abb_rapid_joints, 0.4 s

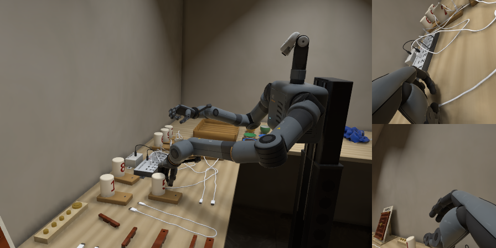R joints 8 44 -17 123 57 -16 39, 591 -106 261, 33 87 -36, 82 -7 57, 34, tips 16 22 123, 26 72 125, 6 72 125, -13 40 66. L joints 47 56 -60 95 76 -41 -23, 626 147 26, 14 4 -99, -45 89 -3, 7, tips 17 -30 107, 25 -63 109, 6 -43 75, -13 -40 67. Torso joints 694. Base. Camera 553 1278 607, 0 -97 -26, -100 0 3
T_ROB_R: MoveAbsJ [8.0,44.1,-17.1,122.8,57.4,-15.9,38.6], vmax, fine, tool0;
T_ROB_R: g_MoveTo 33.9;
T_ROB_R: Set_thumb [16.4,21.5,123.5];
T_ROB_R: Set_index [25.8,71.9,125.0];
T_ROB_R: Set_middle [5.6,71.9,124.6];
T_ROB_R: Set_ring [-13.1,40.0,66.3];
T_ROB_L: MoveAbsJ [46.9,55.8,-60.1,95.3,75.8,-40.8,-22.7], vmax, fine, tool0;
T_ROB_L: g_MoveTo 6.9;
T_ROB_L: Set_thumb [17.2,-29.8,107.5];
T_ROB_L: Set_index [25.4,-63.1,109.3];
T_ROB_L: Set_middle [5.6,-43.4,74.6];
T_ROB_L: Set_ring [-13.1,-40.1,66.5];
Set_torso [694.1];
Set_base [0.0,0.0,0.0];

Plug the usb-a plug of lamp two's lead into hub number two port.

T_ROB_R: MoveAbsJ [7.8,43.9,-17.0,123.0,57.1,-16.0,38.7], vmax, fine, tool0;
T_ROB_R: g_MoveTo 34.2;
T_ROB_R: Set_thumb [16.4,21.3,123.5];
T_ROB_R: Set_index [25.3,72.0,125.0];
T_ROB_R: Set_middle [5.6,72.6,124.6];
T_ROB_R: Set_ring [-13.2,40.0,66.4];
T_ROB_L: MoveAbsJ [43.3,55.4,-61.7,96.6,66.5,-35.3,-18.7], vmax, fine, tool0;
T_ROB_L: g_MoveTo 4.9;
T_ROB_L: Set_thumb [17.4,-30.5,106.3];
T_ROB_L: Set_index [25.3,-59.0,107.3];
T_ROB_L: Set_middle [5.6,-44.4,74.6];
T_ROB_L: Set_ring [-13.1,-40.2,65.2];
